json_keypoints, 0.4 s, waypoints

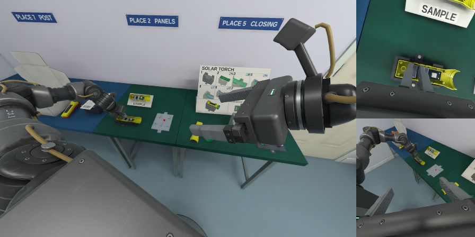R 322 83 1249, 12 81 -57, 99 -12 4, 110. L 437 664 849, 38 15 -91, 37 -93 0, 14. Camera 120 43 1424, 60 37 -71, 52 -85 0
{"right": {"points": [307.5, -15.1, 1316.7, 257.4, 90.4, 1246.1, 386.4, 74.9, 1251.2]}, "left": {"points": [391.5, 645.6, 958.4, 443.7, 647.9, 849.0, 431.1, 679.5, 849.0]}}

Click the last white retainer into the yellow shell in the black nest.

{"right": {"points": [307.1, -15.4, 1316.8, 257.1, 90.1, 1246.1, 386.1, 74.6, 1251.3]}, "left": {"points": [391.4, 645.6, 958.4, 441.0, 654.6, 849.1, 433.6, 673.2, 849.1]}}
